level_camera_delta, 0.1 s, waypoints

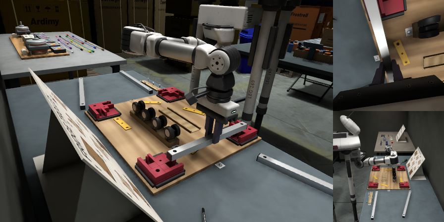R 149 356 553, 0 100 0, -58 1 81, 19. Base. Camera 420, 2 45 89, 100 -5 0

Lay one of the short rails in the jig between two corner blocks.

R498512501500500500481 B500500500
